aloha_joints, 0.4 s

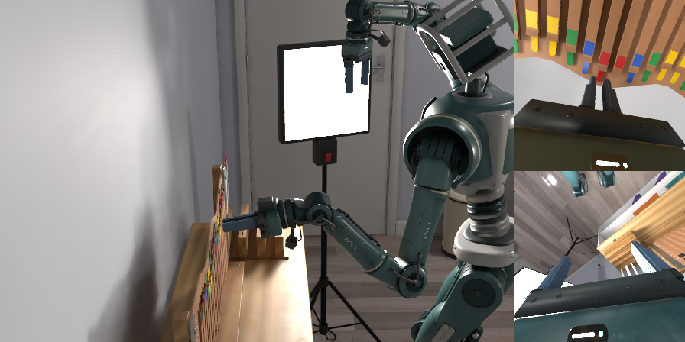R joints 145 12 -103 83 -37 97 -112, 352 -6 427, 0 0 -100, 0 100 0, 110. L joints 4 22 49 119 29 -58 -8, 428 595 222, 87 46 -18, -47 88 0, 13. Torso joints 432. Base. Camera -302 1728 849, 47 -81 -35, -87 -49 -3
[0.061, 0.380, 0.849, 2.086, 0.510, -1.014, -0.143, 0.12, 2.525, 0.214, -1.800, 1.454, -0.653, 1.699, -1.951, 1.00, 0.432, 0.000, 0.000, 0.000]

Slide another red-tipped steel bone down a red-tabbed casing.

[0.180, 0.412, 0.753, 2.262, 0.375, -1.259, -0.004, 0.19, 2.525, 0.214, -1.800, 1.455, -0.653, 1.699, -1.950, 1.00, 0.432, 0.000, 0.000, 0.000]
